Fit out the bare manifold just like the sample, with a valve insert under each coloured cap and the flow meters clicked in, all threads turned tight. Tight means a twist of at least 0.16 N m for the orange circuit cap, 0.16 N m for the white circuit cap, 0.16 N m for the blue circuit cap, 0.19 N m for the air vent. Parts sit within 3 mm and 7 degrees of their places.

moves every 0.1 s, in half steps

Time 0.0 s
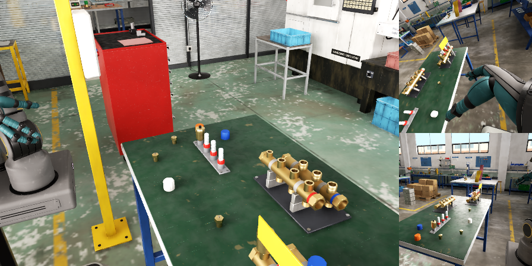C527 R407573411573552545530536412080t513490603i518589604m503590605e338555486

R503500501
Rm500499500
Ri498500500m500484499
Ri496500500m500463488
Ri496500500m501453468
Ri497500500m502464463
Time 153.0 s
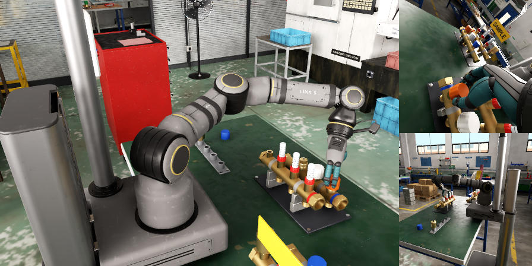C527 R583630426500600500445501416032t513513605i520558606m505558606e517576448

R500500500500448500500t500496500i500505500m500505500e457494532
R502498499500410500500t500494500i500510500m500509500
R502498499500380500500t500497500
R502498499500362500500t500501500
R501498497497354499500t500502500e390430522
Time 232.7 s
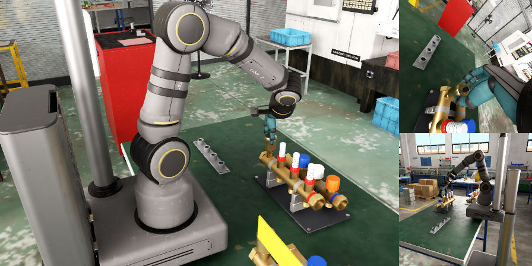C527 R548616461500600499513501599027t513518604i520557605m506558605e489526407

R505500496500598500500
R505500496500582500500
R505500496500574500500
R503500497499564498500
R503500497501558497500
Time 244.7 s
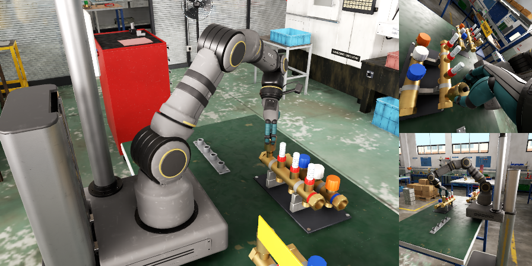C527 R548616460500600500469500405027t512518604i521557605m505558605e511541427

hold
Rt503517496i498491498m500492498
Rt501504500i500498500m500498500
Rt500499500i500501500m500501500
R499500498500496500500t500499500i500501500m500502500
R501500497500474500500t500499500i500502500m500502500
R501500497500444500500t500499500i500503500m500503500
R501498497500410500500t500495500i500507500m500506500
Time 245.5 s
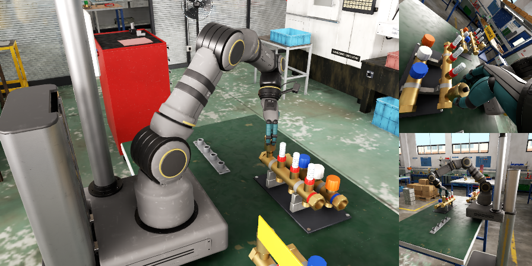C527 R548616460500600500482500402033t512514605i521560606m506561606e509540427

R502498499500382500500t501494500i500508500m500507500
R502498499500368500500t501496500i499506500
R502498499500360500500t501499500
R501498497500360500500
R502498499500360500500t500501500
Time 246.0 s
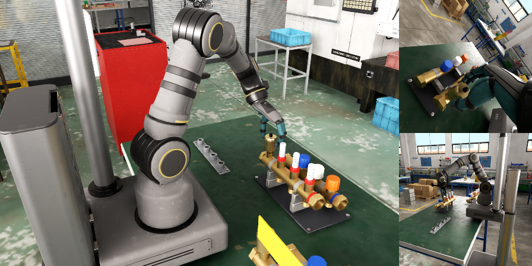C527 R549616460500600500566500425045t513510605i520568606m506568606e497530418

R502498499500360500500
R500498500500360500500
R499498498500370500500
R499498498500380500500
R500498500502396499500
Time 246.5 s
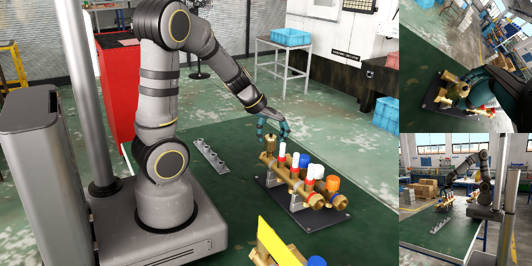C527 R548616460499600499599501512044t513511605i520568606m506568606e481524406

R504498500504418499500
R506496500504436499500
R506498500502446499500
R504498500500448500500
R504498500499448498500
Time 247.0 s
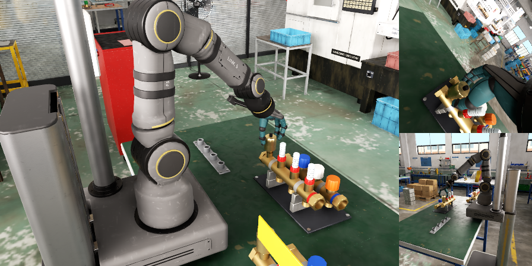C527 R548616460499600499581501558044t513511605i520568606m506568606e479524403

R503500501500444500500
R503498501502438499500
R503498501502434499500
R503496503504430499500
R503498503502414499500
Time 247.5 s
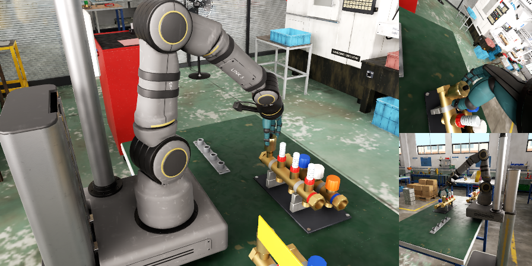C527 R549616460500600499549501587044t513511605i520568606m506568606e483524403

R501498502502392499500
R501500502502372499500
R500498500503362501500
R501500497501360502500
R500500496501358502500
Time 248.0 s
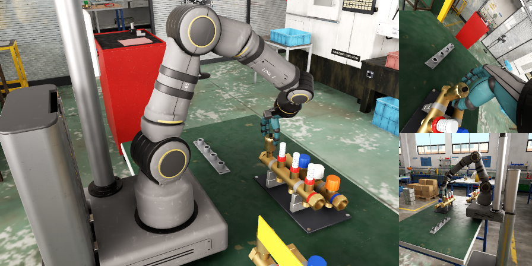C527 R549616461501600500466500594044t513511605i520568606m506568606e498529412

R499502496500358500500
R499502496500360500500e565554556
R499500498498360501500
R499500498498360501500
R501500497498372501500
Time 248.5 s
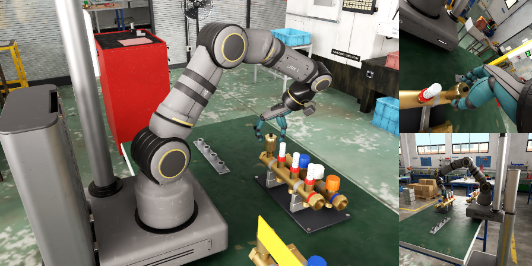C527 R548616460501600501402500520044t513511605i520568606m506568606e511540423

R501500497498392501500
R501498497498426501500
R500498500500458500500
hold
hold
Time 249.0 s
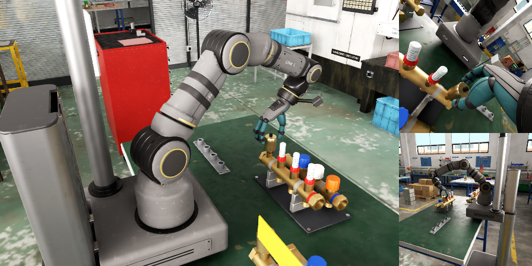C527 R548616460500600500405500469044t513511605i520568606m506568606e513544427

hold
Rt500501500i500499500m500498500
R501500497500502500500t500505500i500495500m500494500
hold
Rt500505500i500495500m500494500
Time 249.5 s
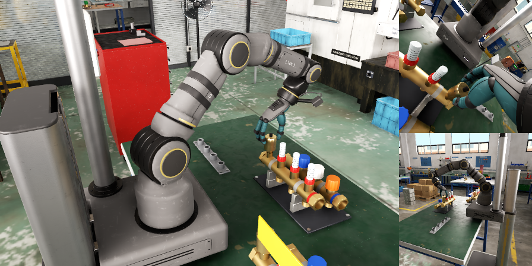C527 R548616460500600500405500469036t513514605i520563606m506563606e513544427

Rt500505500i500494500m500494500
R500498500500502500500t500505500i500494500m500494500
Rt500500499i500494500m500499500
R500498500500506500500t500502499i500498499m500498499
R502500499500528500500t501512498i499495499m499494498
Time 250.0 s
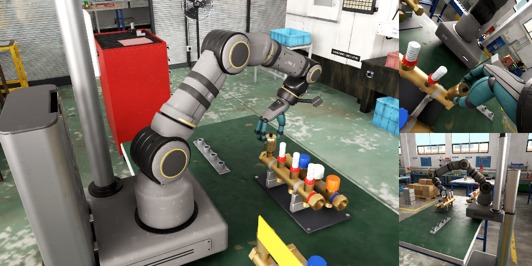C527 R548616460500600500404500471031t513516604i520559606m506559606e513543427

R502500499500556500500t502521495i499491497m499490496
R502500499500590500500t502526492i498488496m499487495
R502498499500616500500i498487496e480466465
R502498499500632500500t501518496i499491498m500490497
R503498501500640500500t501517496
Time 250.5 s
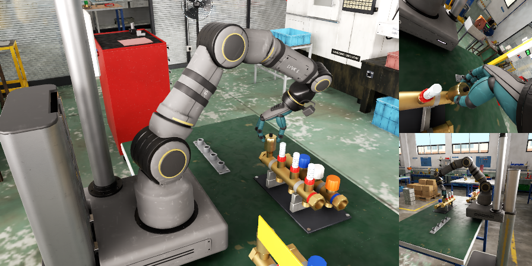C527 R548616460501600500409501541027t513518604i520558605m505559605e510539422

R503498501502642499500t502520495i499490498m500489497
R504498500503642501500t502522494i498488497m499488496
R504498499503640501500t502525492i498487496m499487495
R506500498501640502500
R506500498500640500500
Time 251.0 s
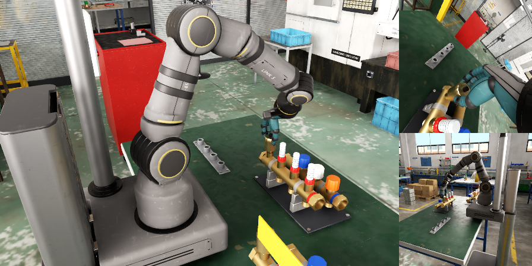C527 R548616461500600500486500599027t513518604i520557605m505558605e496528411

R506500498500636500500
R505498496500616500500
R505498496500592500500
R505500496499574498500
R505500496499566498500
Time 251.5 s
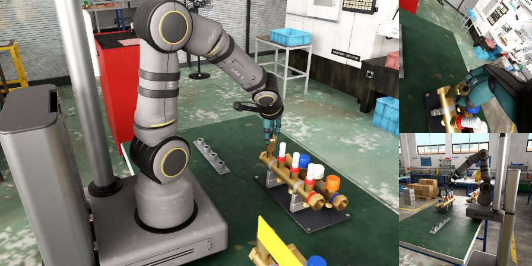C527 R548616460500600499557501582027t513519604i521558605m505558605e483524403

R505500496499562498500
R503500497500556500500
R503500497500552500500
R503500497500548500500
R503500497499548498500
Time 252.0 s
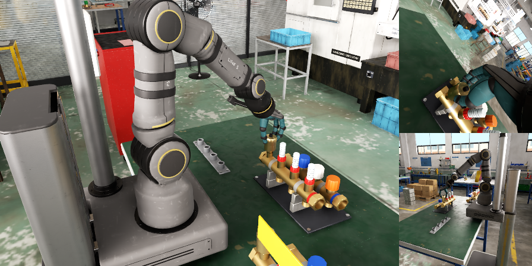C527 R548616461499600500584500554027t513519604i521558605m505558605e479524403

R505500496499550498500
R504500494497566499500
R504500494497586499500
R504498494497606499500
R504498494499622498500
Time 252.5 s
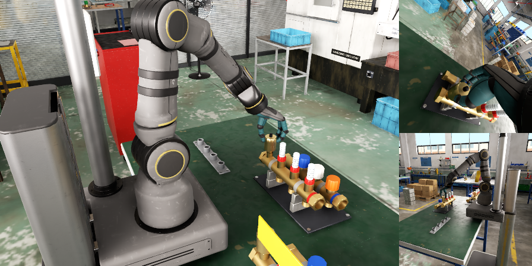C527 R548616460499600500600501501027t513519604i521558605m505559605e481524406

R504498494499632498500
R502498495497638499500t500524493
R502498495497642499500
R500500496497642499500
R500500494498642501500
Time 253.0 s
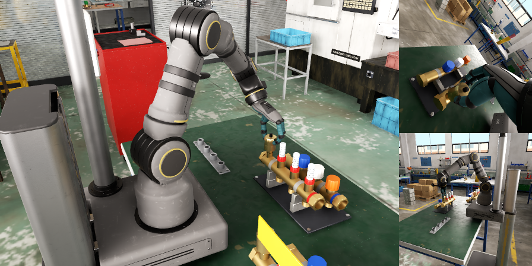C527 R549616460500600501555501417027t512517605i520557605m505558605e497530418

R499500496498640501500
R499500496498634501500
R497500497498616501500e554546528
R497498497498590501500t503526492i498489497
R499498498498554501500
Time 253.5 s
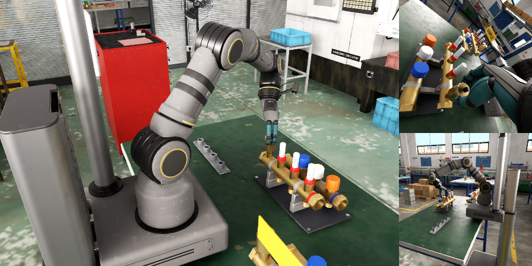C527 R549616460500600500475500403027t512517605i520557605m505558605e509540427

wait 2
Rt503523493i498490497m500489496
Rt503526492i498488496m500488495
Rt503522494i498490497m500490496
Rt501509498i499496499m500496498
Rt500499500i500501500m499500500
Rt500499500m499501500
Rt500499500i500502500m500502500
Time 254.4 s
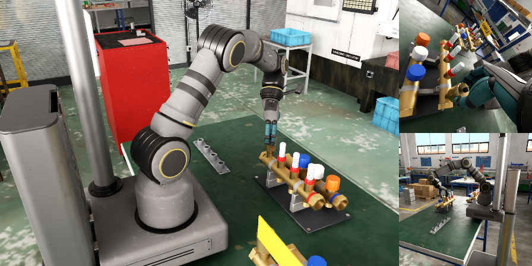C527 R548616460500600499469499405031t512515605i520558605m505559606e510542427

R499500498502480499500t500499500i500502500m500502500
R501500497502452499500t500496500i500505500m500505500
R501500497501414502500t500493500i500508500m500508500
R501498497500386500500t501495500
R502498499500370500500t501499500
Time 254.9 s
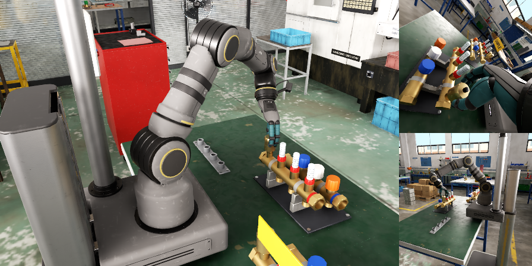C527 R549617460500600500507500400044t512510605i520566605m505567606e506537425

R502498499500362500500m500501500
R502498499500360500500
R502498499500360500500t500501500
R502498499499360498500
R500498500499360498500
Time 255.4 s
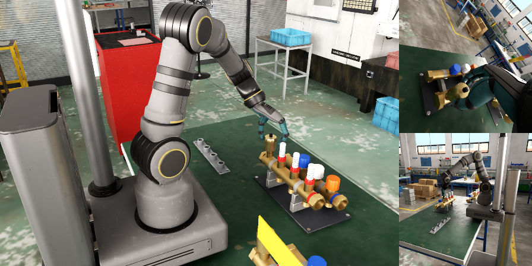C527 R549616460500600500588500452044t513511605i520567605m505568605e491527413

R499498498500366500500
R499500498501376502500
R499500498501390502500
R502498499502414499500
R504496500504434499500
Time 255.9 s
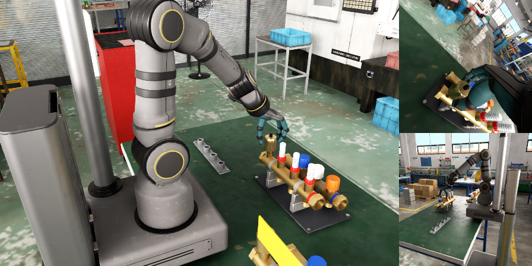C527 R548617460499600499593501536044t513511605i520567605m505568605e479524404

R504496500504446499500
R504498500502450499500
R506498500499452498500
R504500500499448498500
R503500501500442500500
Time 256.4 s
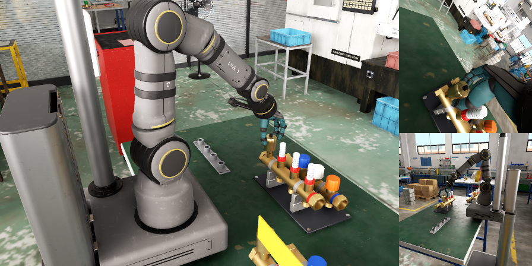C527 R549616460500600499574501567044t513511605i520567605m505568605e480524402

R503498501502438499500
R503496503502434499500
R503496503502426499500
R501498502502404499500
R501498502503382501500
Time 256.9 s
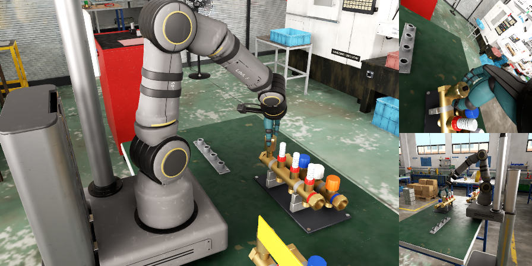C527 R549616460500600499533501594044t513511605i520567605m505568605e486525405

R500500500503366501500
R502500499503360501500
R501500497500360500500
R501500497500360500500
R499500496500360500500
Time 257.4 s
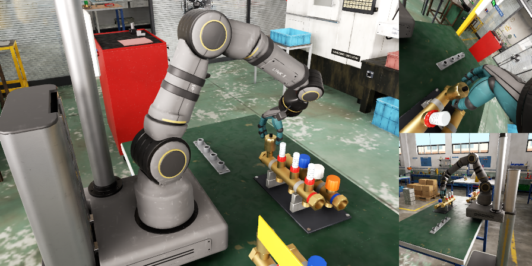C527 R549616461501600500440500580044t513511605i520567605m505568605e503532415

R499502496499360503500e561556555
R499500496499360503500
R501500497498364501500
R499500498498380501500
R501500497498406501500
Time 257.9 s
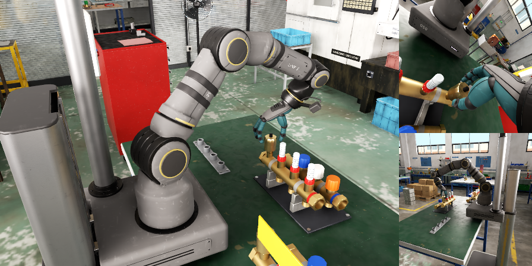C527 R548616460500600501400500495044t513511605i520567605m505568605e512542425

R500500500500442500500
hold
hold
hold
hold
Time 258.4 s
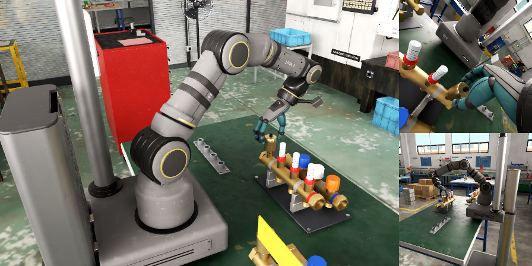C527 R548616460500600501405500470044t513511605i520567605m505568605e513544428

Rt500504500i500496500m500496500
Rt500505500i500495500m500495500
R501498497500502500500t500505500i500495500m500495500
Rt500504500i500495500m500495500
Rt500504500i500495500m500495500
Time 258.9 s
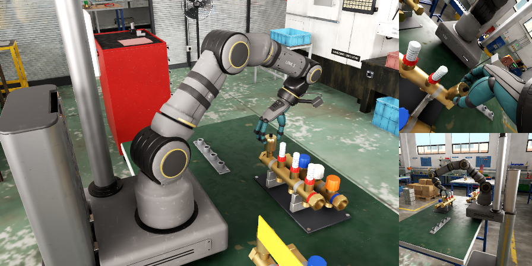C527 R548616460500600500404500470032t513516605i520561605m505561605e513544428

Rt500501500i500495500m500495500
Rt500499500i500497500m500494500
R500500500500506500500t501507499m500497499
R502500499500530500500t502519496i499492498m500493497
R502500499500560500500t503530490i498487496m500488494
R502500499500596500500t503530489i498486495m500487494
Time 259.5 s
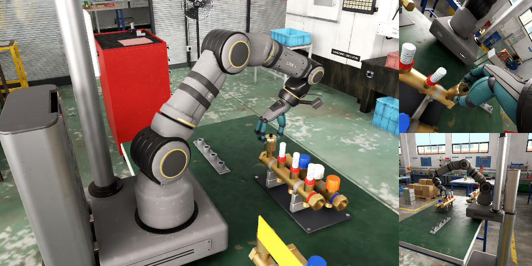C527 R548616460500600500401500484027t513518604i520558605m505559605e513543426

R502500499500622500500t503530489i498485495m499485494e476464462
R502498499500638500500t502523493i499488497m499488496
R503498501500644500500t502521494i498489497m499489496
R503498501501646502500t502524493i498488497m500487496
R504498500503648501500t503527491i498486496m500486495
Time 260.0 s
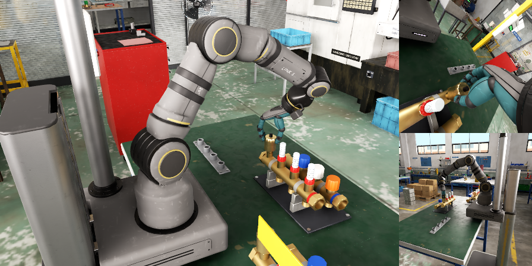C527 R548616460501600500429501571027t513518604i520558605m505558605e505534417

R504498500502648499500t503530489i498485495m500485494
R504500499500648500500
R504500499500646500500t502530489
R505500496500642500500
R505498496502614499500
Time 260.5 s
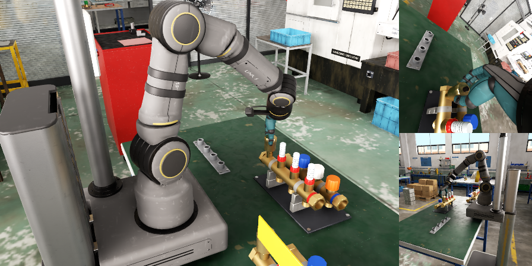C527 R548617461500600499527501596027t513519604i521557605m506558605e487525406

R505500496502584499500
R505500496499562498500
R505500496499552498500
R505500496499548498500
R505500496500546500500
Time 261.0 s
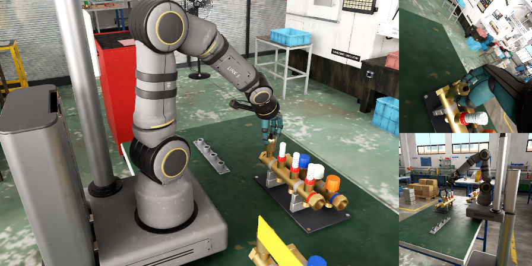C527 R548617460500600500570500571027t513519604i521558605m506559605e480524402

R505500496500546500500
R503500497500548500500
R505500496500550500500
R505500496497550499500
R505500496497550499500
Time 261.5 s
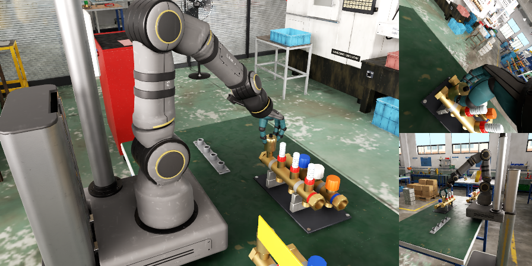C527 R548617460499600500590500544027t512519604i521558605m506559605e479524403

R505498496497554499500
R505500496497578499500t504529490
R504500494497608499500
R504498494499634498500
R504498494499646498500
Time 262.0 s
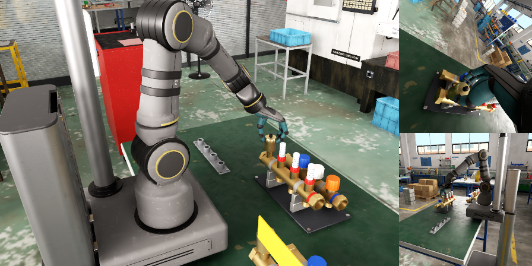C527 R548617460499600500599501484027t514519604i521558605m506559605e485525408

R502498495499648498500
R502500495497646499500
R500500496497630499500
R500500496496610501500
R498498494498572501500t508531489i497487496m498485494
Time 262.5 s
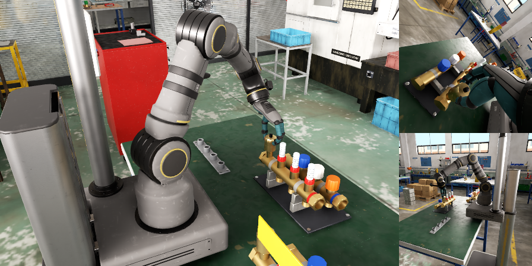C527 R549617460500600500542500409026t508519604i521556605m507559605e501533422

R498498494498540501500
Rt513530489m498484494
hold
hold
Rt511525492i498490497m498487495
Rt505510498i499496499m499495498
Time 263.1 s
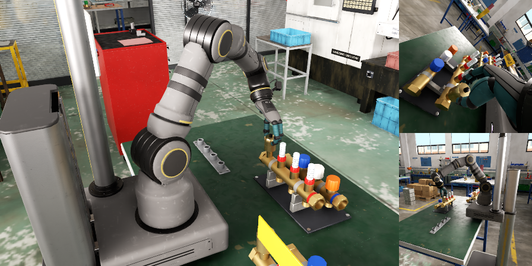C527 R549617460500600500527500404026t507518604i521556605m507559605e503536424

Rt500499500i500501500m500501500
Rt500499500
R500492496t500499500i499502500m500502500
R501484497t500499500m500503500
R501466497t500496500i500505500m500505500
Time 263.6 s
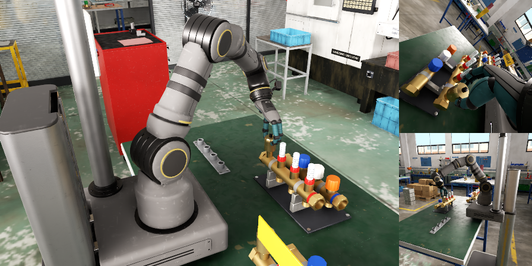C527 R548616460500600499526499403033t508515604i521559605m507561605e503535424

R501450497t503491500i500511500m500510500
R496436495500494500500t504487500i500515500m499514500
R489428489500484500500t504486500i499518500m499516500
R476428477500466500500t502485500i499518500m499517500
R462430466500450500500t501486499i499512500m499514500
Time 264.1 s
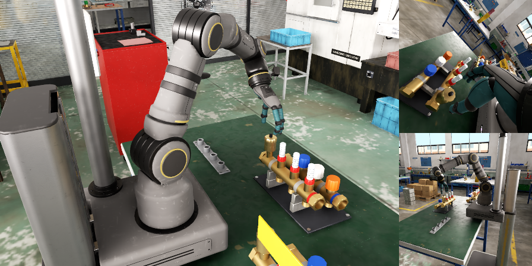C527 R547603458500600500534500406070t512498605i520581606m506581606e497531419

R453436458500438500500
R451442457498434501500t501496499i500503499
R460456464498446501500
R472470474498462501500
R485484484500478500500
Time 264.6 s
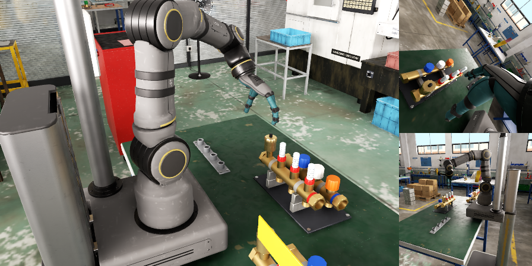C527 R538592451500600500568499426080t513489603i520587605m505589606e478524405

hold
hold
hold
hold
hold
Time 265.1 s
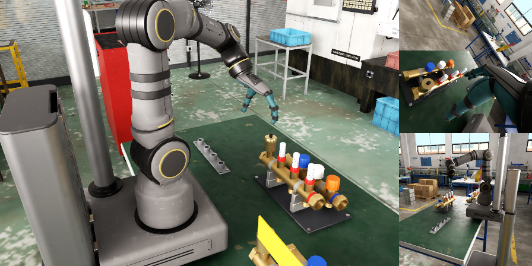C527 R537592450501600500571500430080t513489603i520587605m505589606e475524403

hold
hold
hold
hold
hold
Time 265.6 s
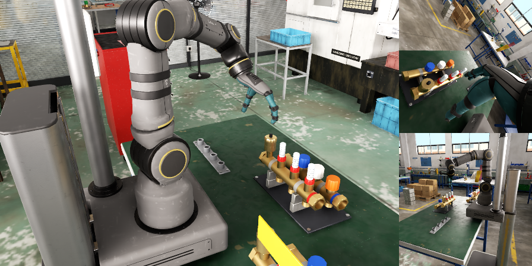C527 R537592450501600500571500430080t513489603i520587605m505589606e475524403

done
